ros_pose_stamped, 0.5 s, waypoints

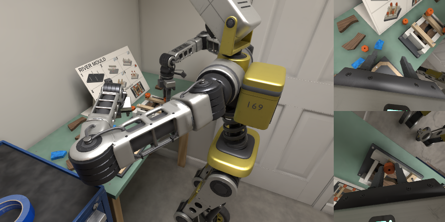R 360 -144 81, 0 0 -100, -77 64 0, 30. L 427 156 135, 38 -45 -81, -77 -64 0, 65. Base. Camera -71 671 614, 39 -74 -55, -88 -48 2
right_pose: {position: {x: 0.3600, y: -0.1439, z: 0.0813}, orientation: {x: 0.427, y: -0.904, z: 0.002, w: 0.001}}
right_gripper: {position: 0.0297}
left_pose: {position: {x: 0.4269, y: 0.1562, z: 0.1349}, orientation: {x: 0.860, y: -0.405, z: 0.280, w: 0.132}}
left_gripper: {position: 0.0647}
base: {forward: 0.0000, left: 0.0000, turn_left: 0.000}

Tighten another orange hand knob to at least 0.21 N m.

right_pose: {position: {x: 0.3601, y: -0.1440, z: 0.0813}, orientation: {x: -0.113, y: -0.994, z: 0.000, w: -0.002}}
right_gripper: {position: 0.0000}
